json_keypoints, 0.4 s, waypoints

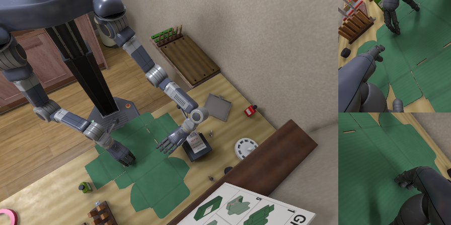R 512 5 15, 4 2 -100, 88 46 5, 96, tips 15 -12 123, 21 103 125, 4 101 126, -12 105 122, -28 103 103. L 582 262 77, 0 0 -100, -13 99 0, 96, tips 16 -21 107, 27 -143 97, 5 -136 113, -16 -126 108, -35 -111 93. Base. Camera 755 65 953, -34 27 -90, 49 87 7
{"right": {"points": [507.1, 3.4, 134.8, 461.1, -21.5, 12.3, 563.7, 32.3, 17.7], "thumb": [14.8, -12.3, 122.9], "index": [20.9, 103.5, 124.9], "middle": [4.1, 100.8, 125.7], "ring": [-12.5, 104.7, 121.7], "little": [-28.1, 103.1, 102.9]}, "left": {"points": [581.7, 261.9, 197.2, 574.0, 319.1, 77.0, 589.5, 204.1, 77.4], "thumb": [16.3, -21.3, 106.6], "index": [26.6, -143.5, 96.6], "middle": [4.7, -135.7, 112.9], "ring": [-16.0, -125.9, 108.4], "little": [-34.7, -110.7, 93.3]}, "base": [0.0, 0.0, 0.000]}

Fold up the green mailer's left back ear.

{"right": {"points": [509.2, 3.0, 110.8, 458.2, -23.6, -9.3, 560.4, 30.2, -9.0], "thumb": [15.3, -2.6, 125.8], "index": [21.0, 103.7, 124.8], "middle": [3.1, 114.3, 125.2], "ring": [-12.5, 105.2, 121.6], "little": [-28.1, 103.4, 103.2]}, "left": {"points": [584.9, 261.7, 185.1, 576.6, 318.7, 65.0, 592.2, 203.8, 65.3], "thumb": [16.4, -20.9, 106.1], "index": [26.7, -143.2, 97.1], "middle": [4.7, -145.7, 108.3], "ring": [-17.2, -134.9, 104.8], "little": [-36.6, -119.0, 88.6]}, "base": [-0.1, 0.0, 0.000]}
